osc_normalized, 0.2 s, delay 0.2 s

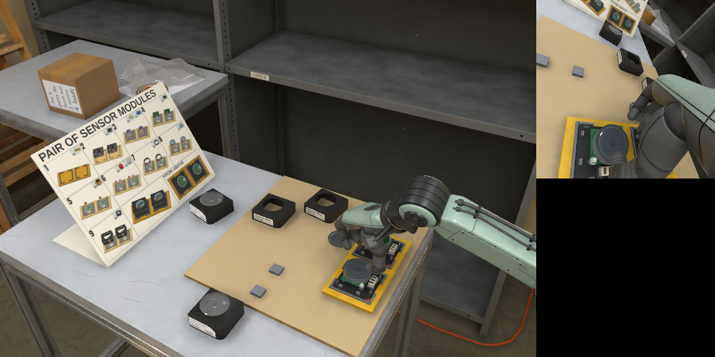R 526 -84 72, 1 -1 -100, 75 -66 2, 35, tips 20 19 136, 20 94 137, 8 52 88, -14 49 79. Base. Camera 416 696 829, 30 -76 -58, -94 -34 -3

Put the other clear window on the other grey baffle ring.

[0.075, -0.139, -0.001, -0.001, -0.002, -0.211, 0.38, 0.000, 0.000, 0.000, 0.000, 0.000, 0.000, 0.000, 0.000, 0.000, 0.000, 0.000, 0.000, 0.000, 0.000, 0.000]
